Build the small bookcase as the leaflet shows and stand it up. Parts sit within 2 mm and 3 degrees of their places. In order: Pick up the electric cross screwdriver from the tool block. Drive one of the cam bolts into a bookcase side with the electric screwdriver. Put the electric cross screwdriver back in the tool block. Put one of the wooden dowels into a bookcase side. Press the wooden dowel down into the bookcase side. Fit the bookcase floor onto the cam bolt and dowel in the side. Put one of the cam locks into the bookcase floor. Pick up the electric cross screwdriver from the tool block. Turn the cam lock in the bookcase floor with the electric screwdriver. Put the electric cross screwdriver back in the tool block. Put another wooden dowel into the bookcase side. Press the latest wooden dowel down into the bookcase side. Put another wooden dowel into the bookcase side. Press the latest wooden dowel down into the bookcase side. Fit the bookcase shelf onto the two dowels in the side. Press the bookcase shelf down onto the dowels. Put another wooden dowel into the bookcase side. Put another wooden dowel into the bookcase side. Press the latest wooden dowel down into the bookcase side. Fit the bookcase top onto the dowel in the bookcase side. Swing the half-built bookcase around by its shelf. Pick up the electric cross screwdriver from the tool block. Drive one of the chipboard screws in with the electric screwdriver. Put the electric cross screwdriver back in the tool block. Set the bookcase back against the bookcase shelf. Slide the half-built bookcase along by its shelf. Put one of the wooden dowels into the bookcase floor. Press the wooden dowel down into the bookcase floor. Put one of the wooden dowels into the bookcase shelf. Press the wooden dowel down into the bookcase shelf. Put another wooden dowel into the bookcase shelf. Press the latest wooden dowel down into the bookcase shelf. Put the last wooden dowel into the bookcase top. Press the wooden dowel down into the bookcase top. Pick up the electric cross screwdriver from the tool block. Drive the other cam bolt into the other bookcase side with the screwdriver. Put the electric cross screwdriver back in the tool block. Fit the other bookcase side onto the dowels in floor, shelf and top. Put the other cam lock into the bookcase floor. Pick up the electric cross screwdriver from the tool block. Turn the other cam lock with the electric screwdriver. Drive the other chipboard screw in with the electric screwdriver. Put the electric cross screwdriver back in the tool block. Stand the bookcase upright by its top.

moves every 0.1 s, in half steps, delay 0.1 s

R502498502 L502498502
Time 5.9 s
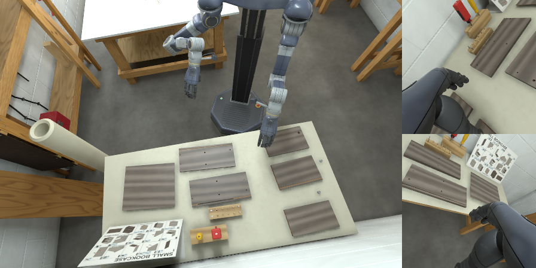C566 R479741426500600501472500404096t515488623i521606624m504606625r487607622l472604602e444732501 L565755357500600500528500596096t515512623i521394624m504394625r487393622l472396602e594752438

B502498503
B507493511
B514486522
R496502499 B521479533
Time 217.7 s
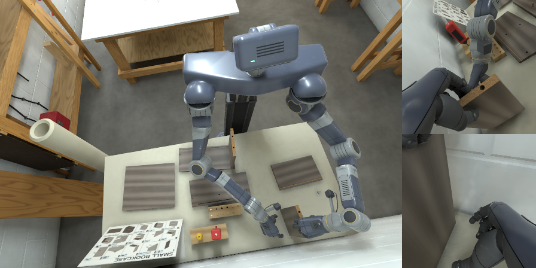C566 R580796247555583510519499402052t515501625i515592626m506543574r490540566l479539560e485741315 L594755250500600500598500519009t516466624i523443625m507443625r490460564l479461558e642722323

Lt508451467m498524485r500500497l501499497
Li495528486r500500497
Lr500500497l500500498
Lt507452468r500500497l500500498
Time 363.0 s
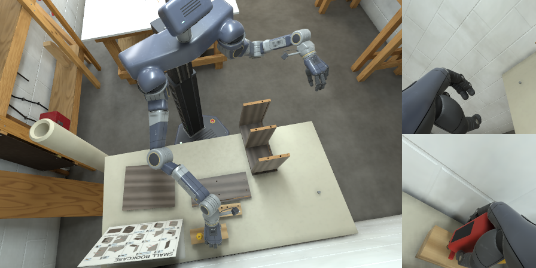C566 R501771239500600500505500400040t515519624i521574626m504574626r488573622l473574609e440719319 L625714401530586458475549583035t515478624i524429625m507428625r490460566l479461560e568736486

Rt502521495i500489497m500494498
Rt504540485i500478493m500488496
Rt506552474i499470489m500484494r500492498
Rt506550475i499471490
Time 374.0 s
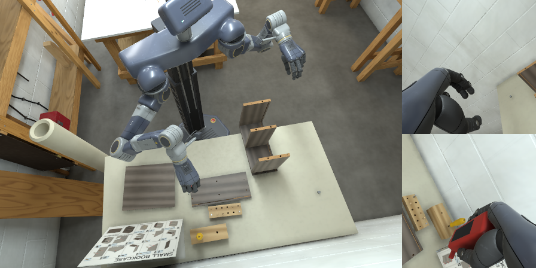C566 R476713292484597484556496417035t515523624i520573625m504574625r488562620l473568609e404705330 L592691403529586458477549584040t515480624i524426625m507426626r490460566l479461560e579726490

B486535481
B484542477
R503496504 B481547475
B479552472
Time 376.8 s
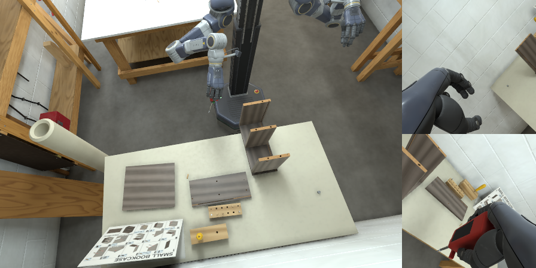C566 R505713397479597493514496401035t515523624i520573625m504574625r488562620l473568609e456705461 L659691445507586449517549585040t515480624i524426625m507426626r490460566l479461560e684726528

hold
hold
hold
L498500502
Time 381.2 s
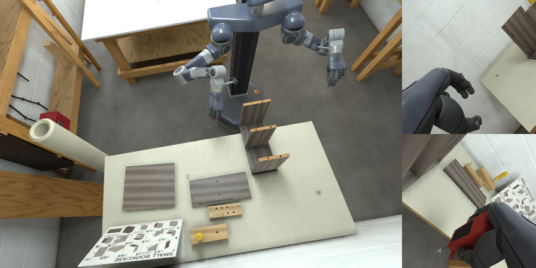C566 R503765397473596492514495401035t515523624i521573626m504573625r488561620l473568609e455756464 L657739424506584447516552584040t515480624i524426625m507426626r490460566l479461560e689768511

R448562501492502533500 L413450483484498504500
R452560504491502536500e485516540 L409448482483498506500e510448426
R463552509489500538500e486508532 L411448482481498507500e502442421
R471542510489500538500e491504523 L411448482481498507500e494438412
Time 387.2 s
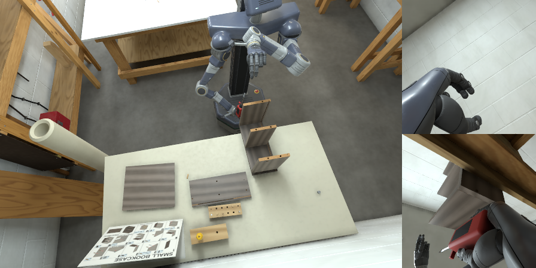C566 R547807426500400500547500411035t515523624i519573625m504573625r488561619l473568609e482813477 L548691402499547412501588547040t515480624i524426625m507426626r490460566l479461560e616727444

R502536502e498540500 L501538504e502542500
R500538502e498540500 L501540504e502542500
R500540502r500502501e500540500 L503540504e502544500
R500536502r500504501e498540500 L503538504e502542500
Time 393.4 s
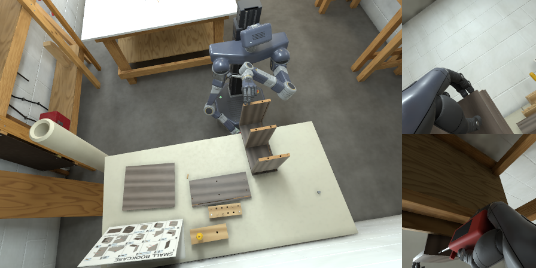C566 R553854399496400496548502412035t514523624i519573625m504573625r487561619l473568609e494863464 L548748403498546411500589546042t515481624i524424625m506424625r490460566l479461560e618782443

R500498500
Lm500507499
Li499507499
hold
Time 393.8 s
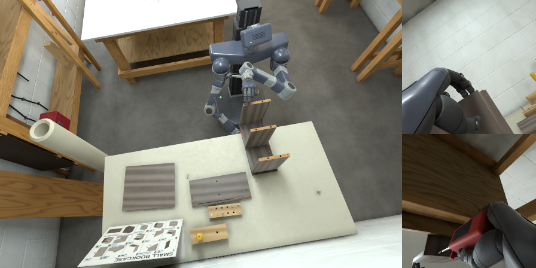C566 R553855398496400496548502412035t514523624i519573625m504573625r487561619l473568609e494863464 L548748403498545411500589546041t515481624i524425625m507425626r490460566l479461560e618782443

R500494500 Lm499507498
R500490502
R500484502 Lm499508498
R500480502 L500508502
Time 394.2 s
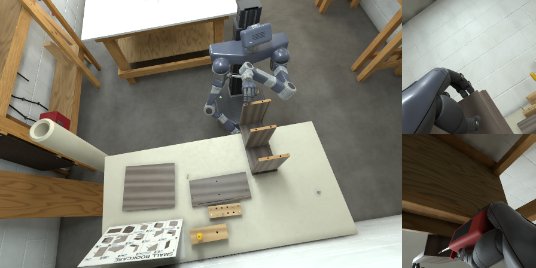C566 R553854398497400495548502412035t514523624i519573625m504573625r488561619l473568609e493863464 L548748402498545411500589545041t515481624i524425625m506425625r490460566l479461560e618782443

R500476502 L500510502
R502478500t508551473i501469489m501483494r500500501 L500514502i499507500
R502490500 L500518498
R500492500 L500520498i499508499m500509498
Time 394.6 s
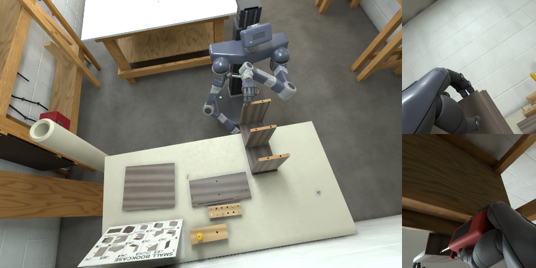C566 R553851398496400496548501412035t515523624i518573625m504573625r487561620l473568609e492863464 L548748403498545411500589545042t515481624i524423626m506423626r490460566l479461560e618783443

R500490500r500504501 L500524500
R500490500 L500526500i499511498
R500488502 L500528500i499513498m500514497
R500484502r500499500 L500530498i499515498m500516497
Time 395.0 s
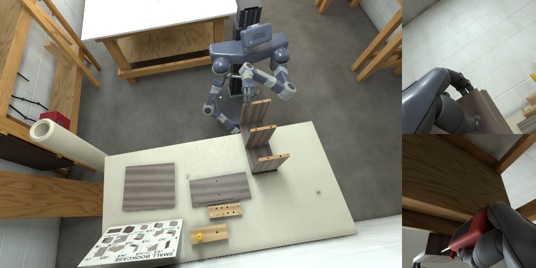C566 R553850399497400496548502412035t515523624i518573625m504573625r487563620l473568609e492863464 L548749404497544410500590544047t515481624i524419626m506419626r490460566l479461560e618784442

Li499517498m500518497e504504499
L497528496i499519497m500520496
Rr500502501 Li498521497m499522495
Li498523496m499524494
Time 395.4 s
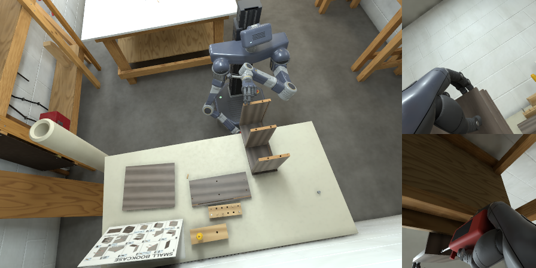C566 R553850399497400496548502412035t514523624i518573625m504573625r487562621l473568609e491863464 L548749404497543410500590543048t515481624i524418626m507417627r490460566l479461560e618783443

Li498524496m499525494
L499526494i498525495m499526493
R500484498r500503501 Li498526495m499527492
Li497526495m499528492
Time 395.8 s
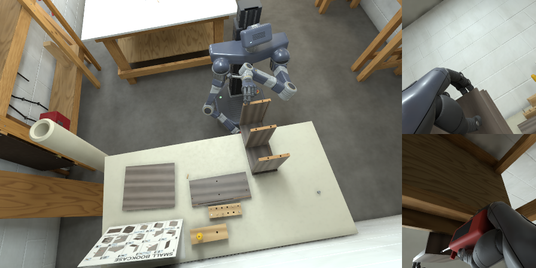C566 R553850399497400497548501412035t514523624i518573625m504573625r487563621l473568609e491863464 L548749404497543410499590543046t515481624i525420626m507419626r490460566l479461560e619783443

R500484500 Li497527494m498528491
R502484500r500501500 Li497527494m498528491
Li497527493m498528490
Li497527493m499528490
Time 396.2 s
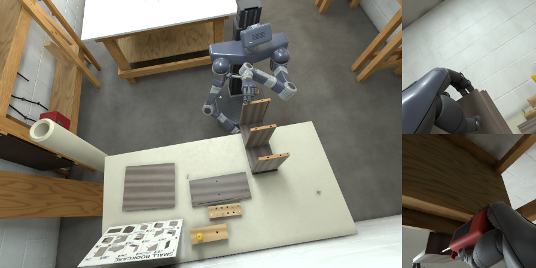C566 R553850399497400497548501412035t513523624i518573625m504573625r487564621l473568609e491863464 L548749404497542409499591542043t515481624i524423625m506422626r490460566l479461560e618783443

R500484500r501499500 Lm499528490
Li497526493m499528490
hold
R500484498 Li497526493m499528490
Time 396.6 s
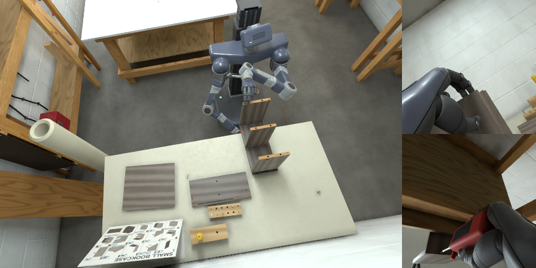C566 R553850399497400497548501412035t513523624i518573625m504573625r488564621l473568609e491863464 L547748404497542409500591542041t515481624i524425625m506424625r490460566l479461560e618783443

Rr500501500
Li497525494
R502484500
R502484500r500498500 Lm500526490
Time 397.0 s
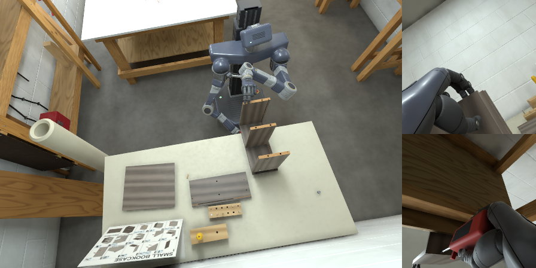C566 R553849399497400497548501412035t513523624i518573625m504574625r488564621l473568609e491863464 L547748405497542409500591542039t515480624i523427625m505426625r490460566l479461560e618783443

hold
hold
R500484498r500503500 Li498523494
Lm500525491
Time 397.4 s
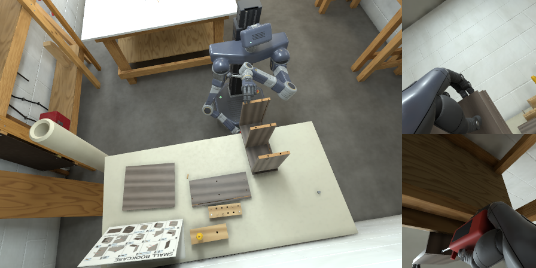C566 R553849399497400497548501412035t513523624i518573625m504574625r487564621l473568609e491863464 L547748405497542409500591542039t515480624i523427625m506426625r490460566l479461560e618783443

hold
Rr501495499
R502484500
hold
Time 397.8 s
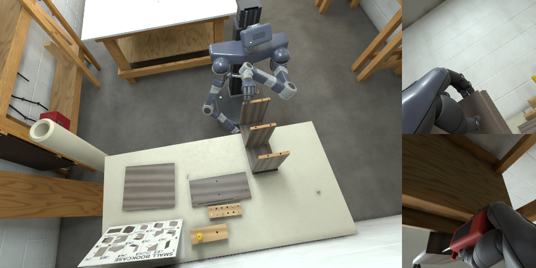C566 R553849399497400497548501412035t512523624i518573625m504574625r488563621l473568609e491862464 L548748405497542409499591542039t515480624i524427625m507426625r490460566l479461560e618783443

Rr500501500 Li498522495
hold
hold
Rr500498499 Lm498525491
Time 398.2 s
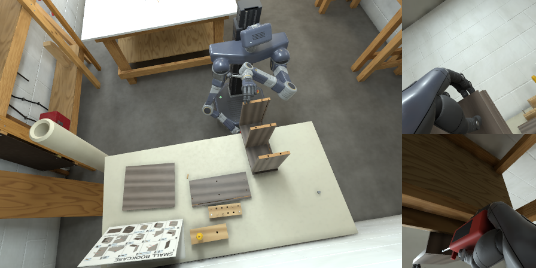C566 R553849399496400497547501412035t512523624i518573625m504574625r487564621l473568609e491863464 L548748405497542409499591542039t515480624i525426625m508426625r490460566l479461560e618783443

R500484498 Li496522494
Rr501497499
Lm498525491
hold
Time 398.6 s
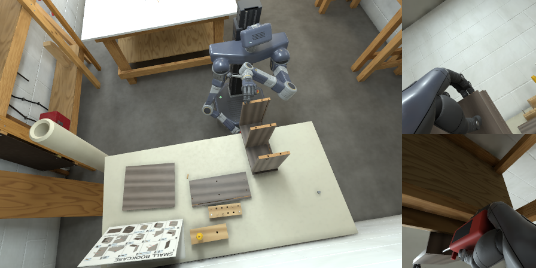C566 R553848399496400497547501412035t512523624i518573625m504574625r488563620l473568609e491862464 L548748405497542409499591542039t515480624i523426625m507426625r490460566l479461560e618783443

R502484500 Lm498524491
Li498521495
hold
hold
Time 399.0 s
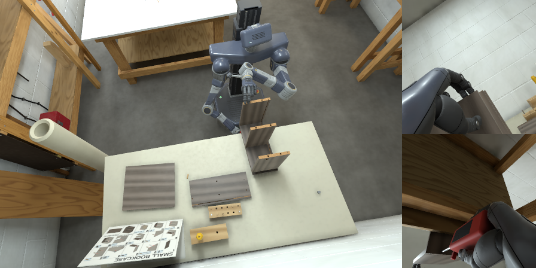C566 R553848399496400497547501412035t512523624i518573625m504574625r488563620l473568609e491862464 L547748405497542409500591542040t515480624i523426625m505425625r490460566l479461560e618783443

R500484498
hold
hold
hold
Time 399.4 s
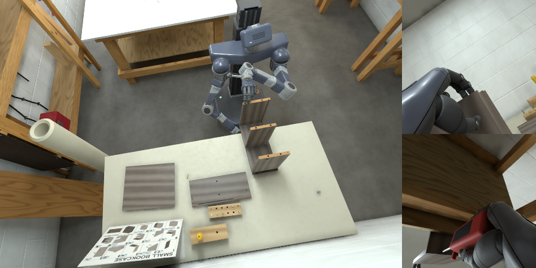C566 R553848399497400497547501412035t512523624i518573625m504574625r488563620l473568609e490862464 L547748405497542409500591542040t515480624i523426625m505425625r490460566l479461560e618783443

R502484500
hold
Lm500524491
Li498521494
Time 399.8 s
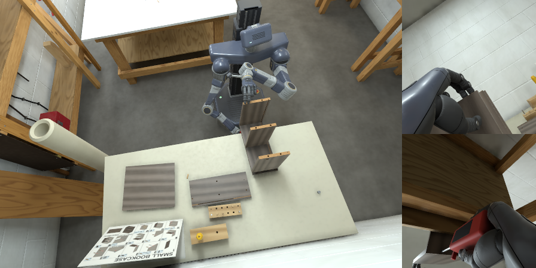C566 R553848399496400497547501412035t512523624i518573625m504574625r488563620l473568609e490862464 L547748405497542409500591542040t515480624i523426625m505425625r490460566l479461560e618783443

hold
hold
hold
R500484498 Li498520495
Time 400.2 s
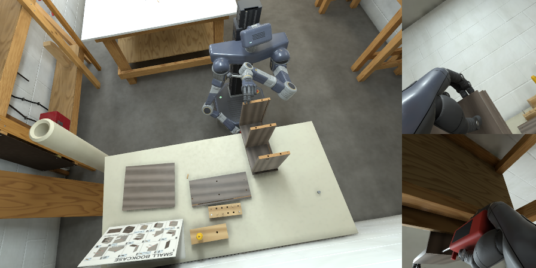C566 R553848399496400497547501412035t512523624i518572625m504574625r488563620l473568609e490862464 L547748405497542409500591542040t515480624i523426625m506426625r490460566l479461560e618783443

hold
hold
hold
hold
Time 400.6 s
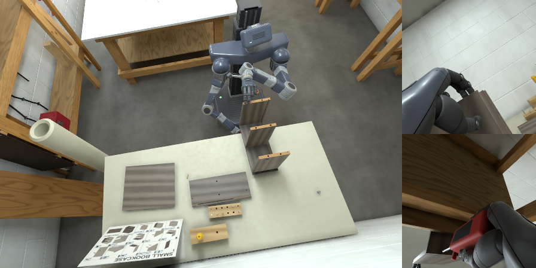C566 R553848399497400497547501412035t512523624i518572625m504574625r488563620l473568609e490862464 L547748405497542409500591542040t515480624i523426625m506425625r490460566l479461560e618783443

hold
R502484500 Li499520495
hold
hold
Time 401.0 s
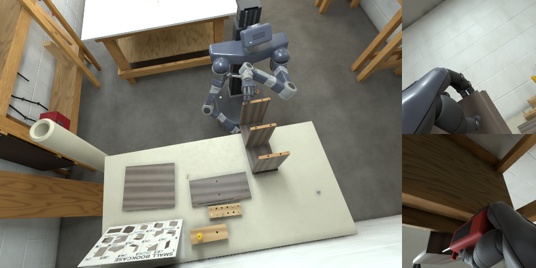C566 R553848399497400497547501412035t512523624i518572625m504574625r488563620l473568609e490862464 L548748404497542409500591542040t515480624i525426625m506425625r490460566l479461560e618783443

hold
Li497520496
hold
hold
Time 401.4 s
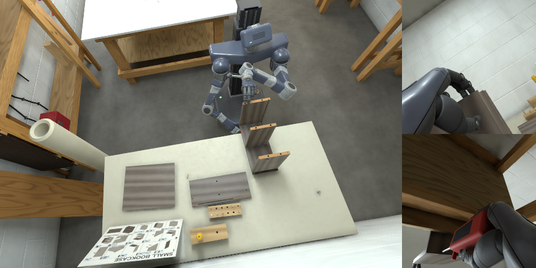C566 R553847399496400497547501412035t512523624i518572625m504574625r488563620l473568609e490862464 L548748404497542409500591542040t515480624i524426625m506425625r490460566l479461560e618783443

Lm500524490
hold
hold
hold
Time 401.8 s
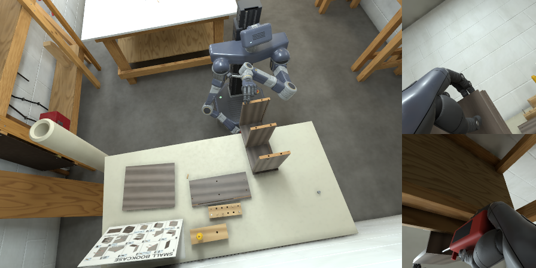C566 R553847399496400497547501412035t512523624i518572625m504574625r488563621l473568609e490862464 L548748404497542409499591542040t515480624i525425626m508425625r490460566l479461560e619783443

hold
R500484500 Li497520495m497524491
hold
hold
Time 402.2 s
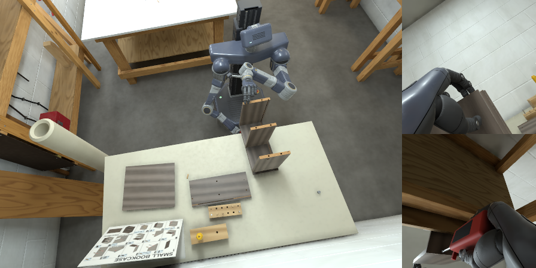C566 R553847399496400497547501412035t511523624i518572625m504574625r488563621l473568609e490862464 L548748404497542409499591542040t515480624i524425625m507425625r490460566l479461560e618783443

Li497521495
hold
Lm499525491
hold
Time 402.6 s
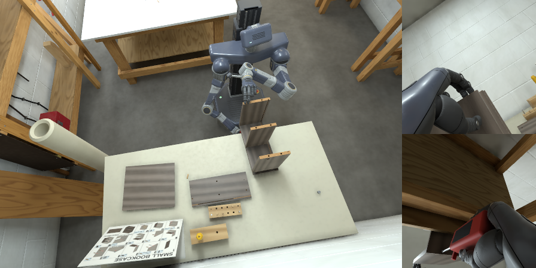C566 R553847399496400497547501412035t511523624i518572625m504574625r488563621l473568609e490862464 L547748404497542409500591542040t515480624i523425625m507425625r490460566l479461560e618783443

hold
Lm498525491
hold
hold
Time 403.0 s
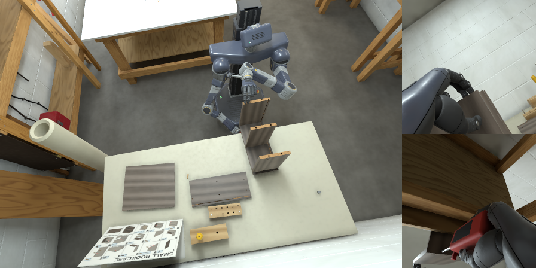C566 R553847399496400497547501412035t511523624i518572625m504574625r488564621l473568609e490862464 L547748404497542409500591542040t515480624i523425625m506425625r490460566l479461560e618783443

Li499521495
R502484498
hold
hold
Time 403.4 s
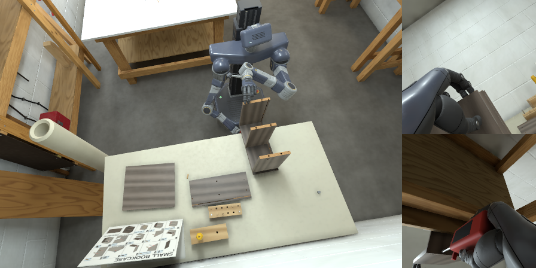C566 R553847399496400497547501412035t511523624i518572625m504574625r488564621l473568609e490862464 L547748404497542409500591542040t515480624i524425625m506425625r490460566l479461560e618783443

R502486500
hold
hold
hold
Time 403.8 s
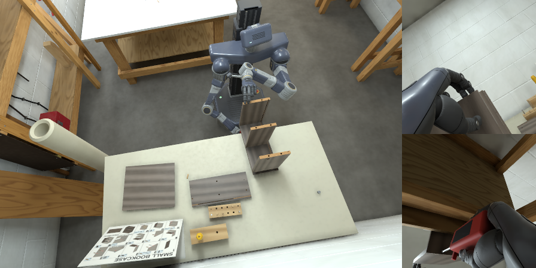C566 R553847399496400497547501412035t511523624i518572625m504574625r488564621l473568609e490862464 L547748404497542409500591542040t515480624i524425625m506425625r490460566l479461560e618783443

hold
R502484500
Li498521494
hold
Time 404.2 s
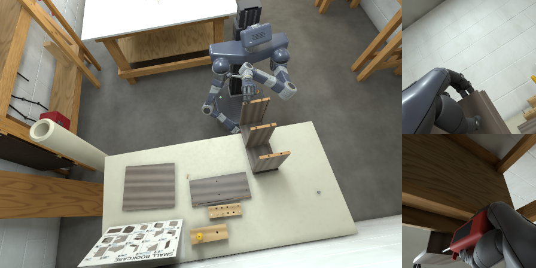C566 R553847399496400497547501412035t511523624i518572625m504574625r488564621l473568609e490862464 L547748404497542409500591542040t515480624i524425625m506425625r490460566l479461560e618783443

hold
Lm500526492
hold
Li497521495
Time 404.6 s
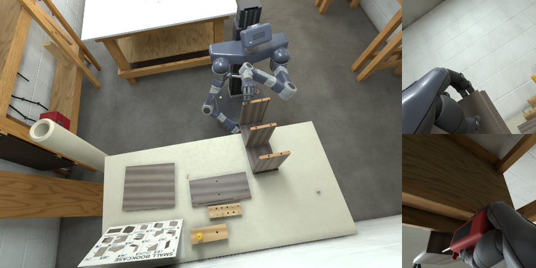C566 R553847399496400497547501412035t511523624i518572625m504574625r488564621l473568609e490862464 L548748404497542409500591542040t515480624i524426625m507425625r490460566l479461560e618783443

R500486498
hold
hold
hold
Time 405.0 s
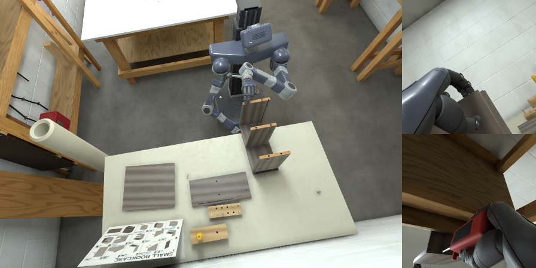C566 R553847399496400497547501412035t511523624i518572625m504574625r488564621l473568609e490862464 L548748404497542409500591542040t515480624i523426625m508425625r490460566l479461560e618783443

Lm497526491
R502484500
hold
Li498521496
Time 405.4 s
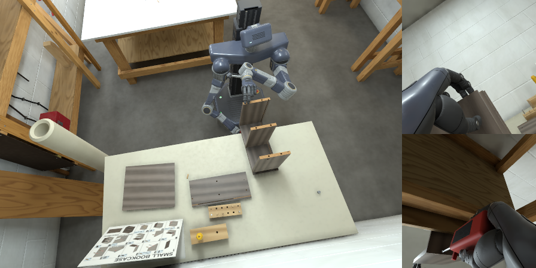C566 R553847399496400497547501412035t511523624i518572625m504574625r488564621l473568609e490862464 L547748404497542409500591542040t515480624i523425625m505425625r490460566l479461560e618783443

hold
Li499522495m500526490
Li499522495
hold
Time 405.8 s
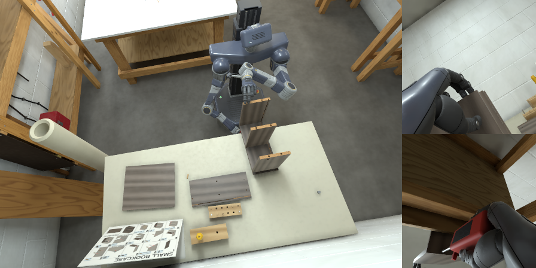C566 R553847399496400497547501412035t511523624i518572625m504574625r488564621l473568609e490862464 L547748404497542409500591542040t515480624i524425626m505425625r490460566l479461560e618783443

hold
Lm500526490
hold
Li498522494
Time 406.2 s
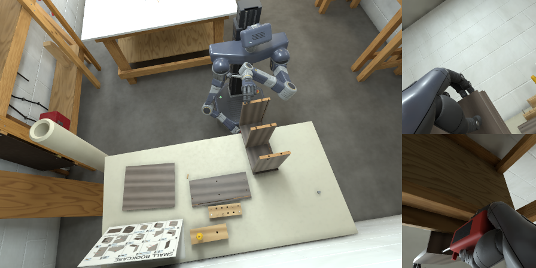C566 R553847399496400497547501412035t511523624i518572625m504574625r488564621l473568609e490862464 L547748404497542409500591542040t515480624i524425626m505425625r490460566l479461560e618783443

Lm500526490
hold
hold
hold
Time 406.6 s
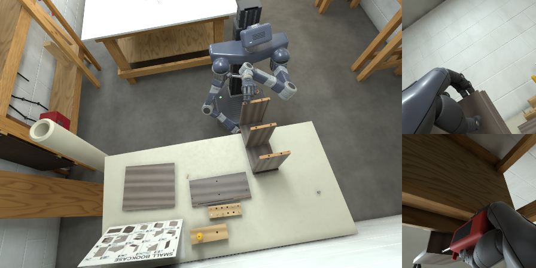C566 R553847399496400497547501412035t511523624i518572625m504574625r488564621l473568609e490862464 L548748404497542409500591542040t515480624i524426625m507426625r490460566l479461560e618783443

hold
hold
hold
hold
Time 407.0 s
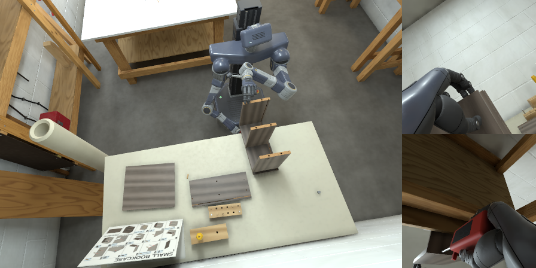C566 R553847399496400497547501412035t511523624i518572625m504574625r488564621l473568609e490862464 L548748404497542409500591542040t515480624i524426625m507426625r490460566l479461560e618783443

hold
hold
R500484498 Li497521495
hold
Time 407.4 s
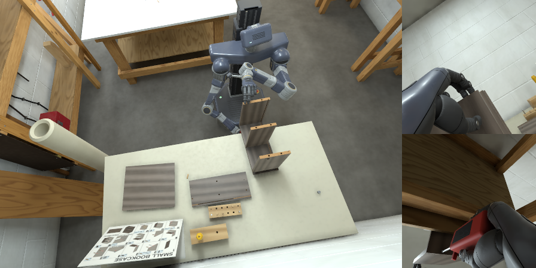C566 R553847399496400497547501412035t511523624i518572625m504574625r488564621l473568609e490862464 L548748404497542409500591542040t515480624i524426625m507426625r490460566l479461560e618783443

hold
R502484500
Li497521495
hold
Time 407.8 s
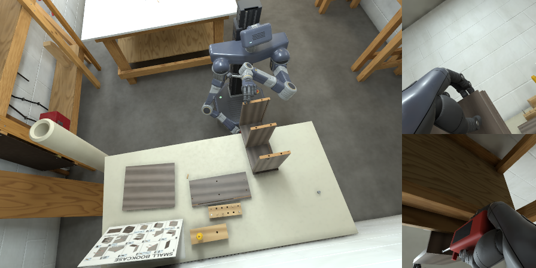C566 R553847399496400497547501412035t510523624i518572625m504574625r488564621l473568609e490862464 L548748404497542409500591542040t515480624i524426625m507426625r490460566l479461560e618783443

R502486500
hold
Li498520495m499525491
hold
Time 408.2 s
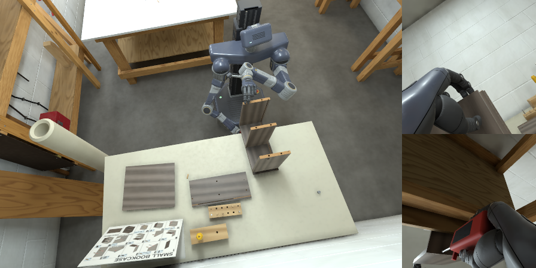C566 R553847399496400497547501412035t510523624i518572625m504574625r488564621l473568609e490862464 L547748404497542409500591542040t515480624i523426625m507426625r490460566l479461560e618783443

Li499520495
R500484498
hold
Lm498525491
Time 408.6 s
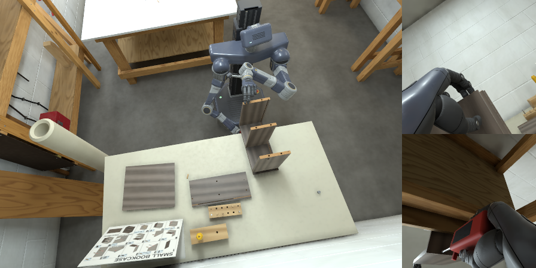C566 R553847399496400497547501412035t510523624i518572625m504574625r488564621l473568609e490862464 L548748404497542409500591542040t515480624i524426625m507426625r490460566l479461560e618783443

R502484500
hold
hold
hold
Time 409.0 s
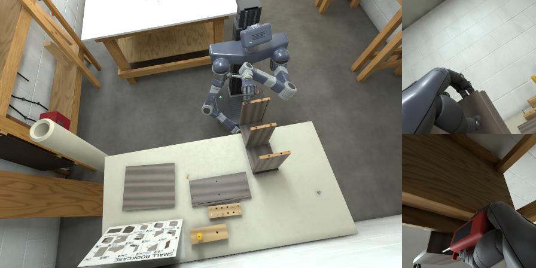C566 R553847399496400497547501412035t510523624i518572625m504574625r488564621l473568609e490862464 L547748404497542409500591542040t515480624i524426625m506425625r490460566l479461560e618783443

hold
hold
hold
hold
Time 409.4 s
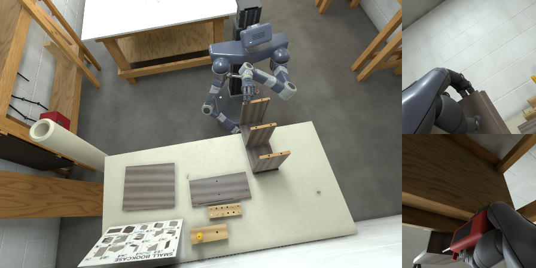C566 R553847399496400497547501412035t510523624i518572625m504574625r488564621l473568609e490862464 L547748404497542409500591542040t515480624i524426625m506425625r490460566l479461560e618783443

hold
hold
hold
hold
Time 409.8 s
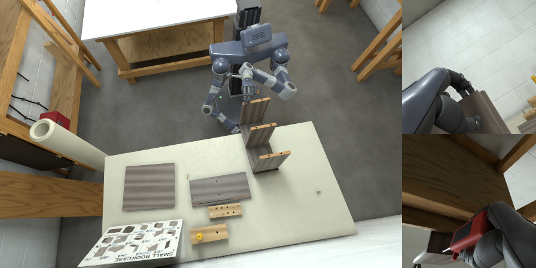C566 R553847399496400497547501412035t510523624i518572625m504574625r488564621l473568609e490862464 L547748404497542409500591542040t515480624i524426625m506425625r490460566l479461560e618783443

hold
hold
hold
hold
